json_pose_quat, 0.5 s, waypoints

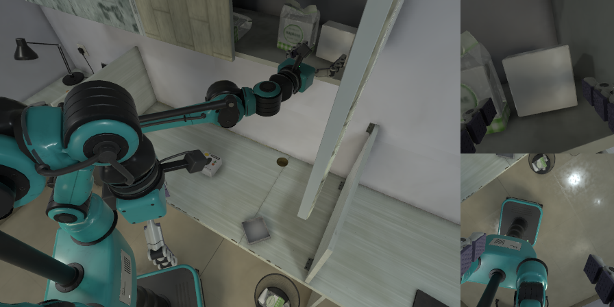R 393 -126 1556, 0 0 -100, 0 -100 0, 116. L 867 263 1579, 83 56 0, 56 -83 0, 105. Camera 484 -337 1990, 10 61 -78, 97 -23 -6
{"right": {"position": [0.393, -0.126, 1.556], "rotation": [0.000, 1.000, 0.000, -0.001], "gripper": 0.116}, "left": {"position": [0.867, 0.263, 1.579], "rotation": [0.207, -0.677, -0.208, -0.675], "gripper": 0.105}}

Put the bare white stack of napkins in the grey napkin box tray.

{"right": {"rotation": [0.000, 1.000, 0.000, 0.000]}, "left": {"position": [0.899, 0.275, 1.578], "rotation": [0.213, -0.676, -0.213, -0.672]}}
